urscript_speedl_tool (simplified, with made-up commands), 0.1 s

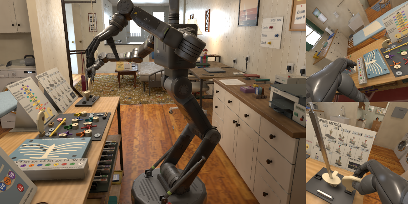R -517 377 2018, -3 90 -43, -100 -2 1, 4, tips 15 37 124, 24 56 125, 6 56 125, -10 43 56, -22 42 51. L -208 112 1073, 0 100 -1, 95 0 31, 96, tips 15 12 123, 21 -106 124, 4 -106 125, -13 -107 122, -28 -104 102. Base. Camera 1297, 0 27 96, 100 2 0

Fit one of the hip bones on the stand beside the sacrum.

right: speedl(in_tool([-0.010, -0.003, 0.018, -0.01, 0.01, -0.03]), a=5)
right: rq_move(255)
right: set_thumb([0.000, 0.000, 0.000])
right: set_index([0.000, 0.000, 0.000])
right: set_middle([0.000, 0.000, 0.000])
right: set_ring([0.000, 0.000, 0.000])
right: set_little([0.000, 0.000, 0.000])
left: speedl(in_tool([0.000, 0.000, 0.000, 0.00, 0.00, 0.00]), a=5)
left: rq_move(0)
left: set_thumb([0.000, 0.000, 0.000])
left: set_index([0.000, 0.000, 0.000])
left: set_middle([0.000, 0.000, 0.000])
left: set_ring([0.000, 0.000, 0.000])
left: set_little([0.000, 0.000, 0.000])
set_base([0.000, 0.000, 0.00])
